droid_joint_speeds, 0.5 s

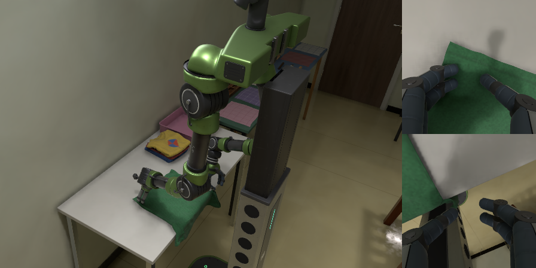R joints 13 -28 95 29 -79 89, 184 -219 34, -28 -14 -95, -24 -95 21, 30, tips 0 -24 145, 12 23 146, -12 23 146. L joints -18 -3 70 49 -42 82, 452 54 22, 28 0 -96, 17 -98 5, 30, tips 0 24 145, 12 -23 146, -12 -23 146. Torso joints 819. Base. Camera -393 1144 1328, 38 -74 -55, -86 -50 8

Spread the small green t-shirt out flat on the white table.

[0.00, 0.00, 0.00, 0.00, 0.00, 0.00, 0.76, 0.000, 0.000, 0.000, 0.000, 0.000, 0.000, 0.000, 0.000, 0.000, 0.00, 0.00, 0.00, 0.00, 0.00, 0.00, 0.75, 0.000, 0.000, 0.000, 0.000, 0.000, 0.000, 0.000, -0.002, 0.002, 0.000, 0.000, 0.000, 0.000]
